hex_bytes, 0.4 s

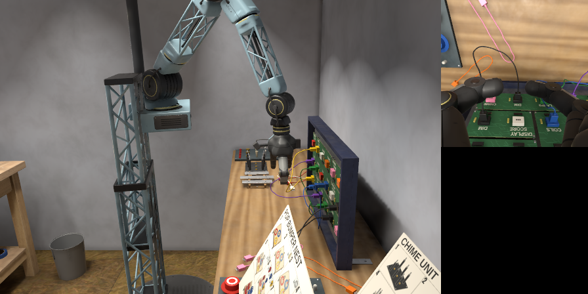R 207 487 1210, 3 100 -1, 10 1 99, 29, tips 0 -28 158, 30 125 157, 0 25 160, -30 125 157. Base. Camera 753, -1 28 96, 100 5 0

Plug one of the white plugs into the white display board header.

97BCA37B47D2825A6BCED800800800800800800800800800800800800800800800
